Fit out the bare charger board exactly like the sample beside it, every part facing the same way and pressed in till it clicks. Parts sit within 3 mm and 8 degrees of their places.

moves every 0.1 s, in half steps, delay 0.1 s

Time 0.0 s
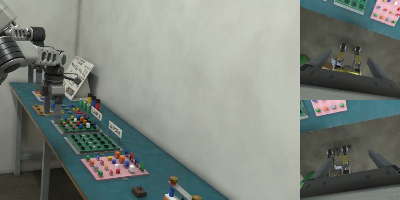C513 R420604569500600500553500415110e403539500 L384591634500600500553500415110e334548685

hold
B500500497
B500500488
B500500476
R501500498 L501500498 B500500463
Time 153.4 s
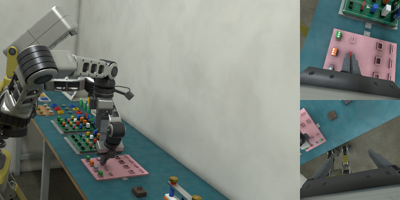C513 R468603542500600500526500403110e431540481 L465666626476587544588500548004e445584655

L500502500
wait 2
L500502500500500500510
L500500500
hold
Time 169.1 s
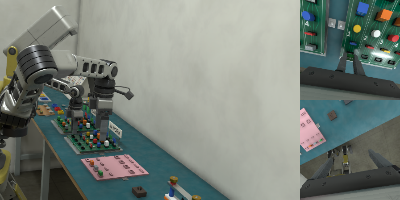C513 R468603542500600500526500403110e431540481 L419662695500600500548500412020e349592708

L500512500
L500516500
L498522499500500500500
L498530501
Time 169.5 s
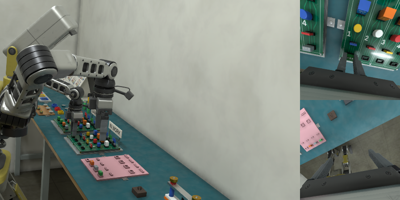C513 R468603542500600500526500403110e431540481 L419664695500600500548500412020e350592708

L496536501499500502500
L496536501
L496534501
L498522501
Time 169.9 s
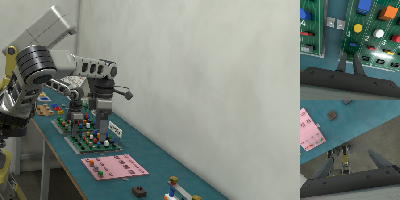C513 R468604542500600500526500403110e431540481 L419665695500600501548501412020e351591708

L498510499
L500502500
L502498501498500499500
hold
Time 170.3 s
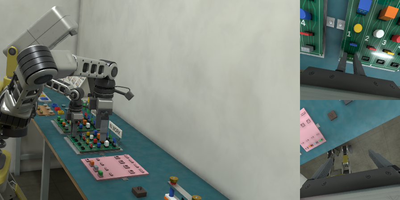C513 R468604542500600500526500403110e431540481 L419665695499600500548501412020e351592708

hold
hold
hold
L502498501500500500510
L502500501500500500511
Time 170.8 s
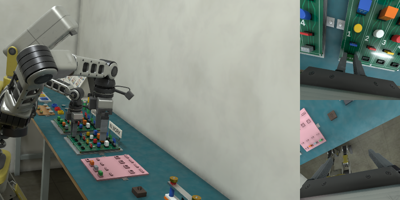C513 R468603542500600500526500403110e431540481 L419665695500600500548500412023e350592708

hold
L498498499
L501480498
L505462489
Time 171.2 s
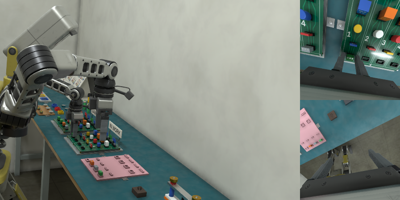C513 R468603542500600500526500403110e431540481 L419664695499600500548500412031e351591708

L519456460
L534462429
L548478401
L556492387500500500500
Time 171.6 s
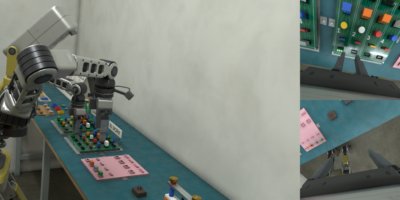C513 R468603542500600500526500403110e431540481 L424656684500600500548500412031e356590710

L560498380e645464503
L559500377e656462485
L558500379
L558502379
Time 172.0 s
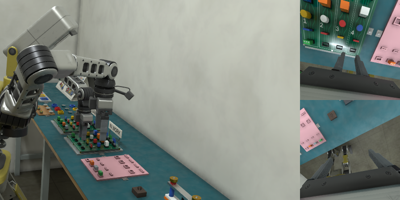C513 R468603542500600500526500403110e431540481 L437655659499600501548501412031e385583710

L560500380
L560500380e632490422
L560500380e621496409
L562500380e606500403
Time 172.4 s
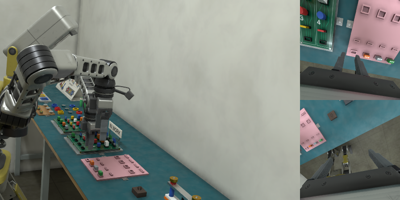C513 R468603542500600500526500403110e431540481 L449655633499600500548501412031e415580698

L562502380
L560502382
L554512395
L545524413
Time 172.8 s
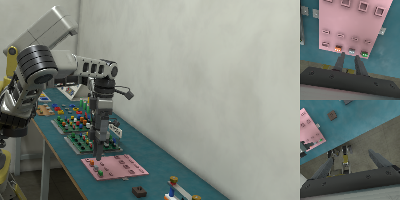C513 R468603542500600500526500403110e431540481 L462656608499600500548501412031e436581676

L531530446
L517528476
L507518496
L504508501
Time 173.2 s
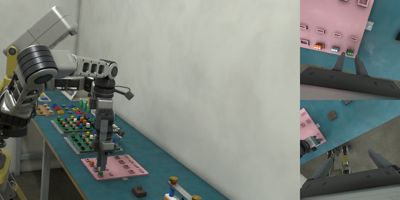C513 R468603542500600500526500403110e431540481 L467661598499600500548500412031e442586663

hold
hold
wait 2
L500508500
L500518500
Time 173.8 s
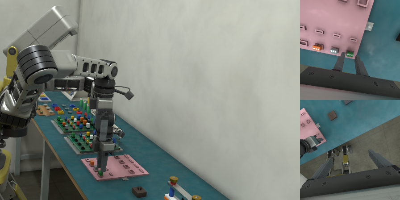C513 R468603542500600500526500403110e431540481 L467662598500600500548500412031e442586663

L498524499
L500522500
L500514500
L500510500
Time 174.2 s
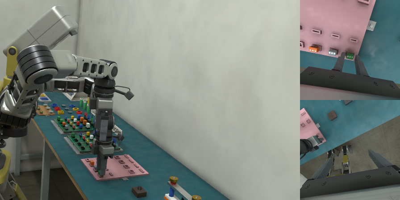C513 R468603542500600500526500403110e431540481 L467666598500600500548500412031e443589662

hold
hold
L500500500500500500469
hold
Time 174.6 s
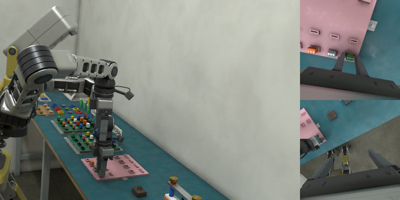C513 R468603542500600500526500403110e431540481 L467667598500600500548500412031e443589662

hold
hold
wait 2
L499480502
L498462508
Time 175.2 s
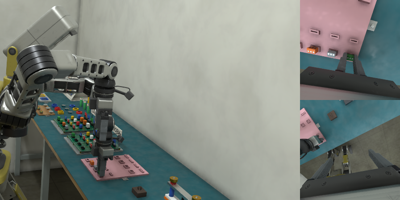C513 R468603542500600500526500403110e431540481 L467667598500600500548500412020e443589662

L485456533
L468462564e470464562
L454476597
L445492616
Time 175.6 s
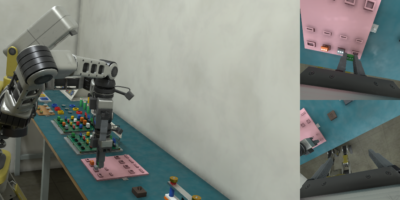C513 R468603542500600500526500403110e431540481 L464659605500600500548500412020e439583670

L439500622
L439500624
L438500626
L440500625e377496584
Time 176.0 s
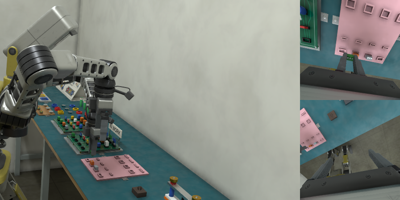C513 R468603542500600500526500403110e431540481 L452658630500600499548499412020e422581693

L440502625
L439502624
L438502626
L441500623
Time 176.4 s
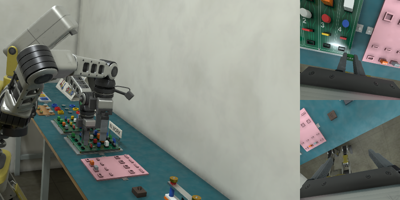C513 R468603542500600500526500403110e431540481 L439658656500600499548499412020e393582709

L446504612
L455508595
L472516563
L485520531
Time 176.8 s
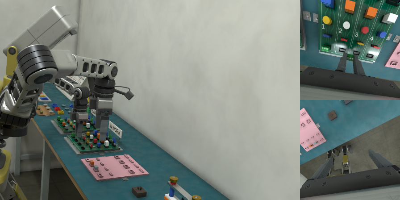C513 R468603542500600500526500403110e431540481 L427659679500600499548499412020e364588711

L495516511
hold
hold
hold
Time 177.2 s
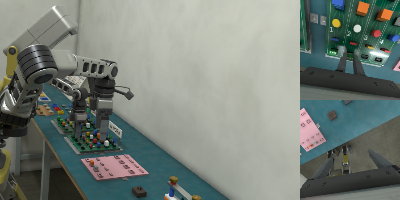C513 R468603542500600500526500403110e431540481 L425662683500600500548500412020e361589711

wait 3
L500504500
L500508500
L500510500
L500512500
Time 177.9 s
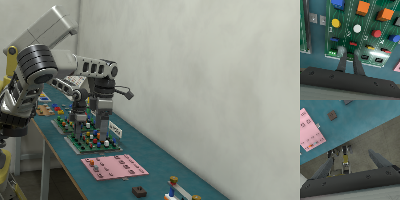C513 R468603542500600500526500403110e431540481 L425663683500600500548500412020e361589711

L498516499
L498522501
L498532501499500502500
L496538501
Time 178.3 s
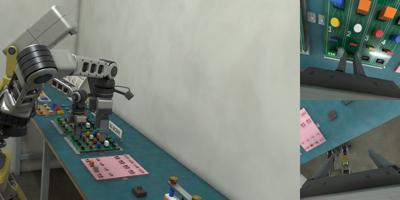C513 R468603542500600500526500403110e431540481 L425665683500600500548500412020e361589711

L496536501
L496534501
L498522501
L498510501
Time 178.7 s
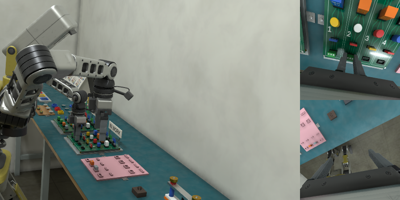C513 R468604542500600500526500403110e431540481 L425665683500600500548500412020e362589711

L500502500500500500500
L502498501
L502496501
hold
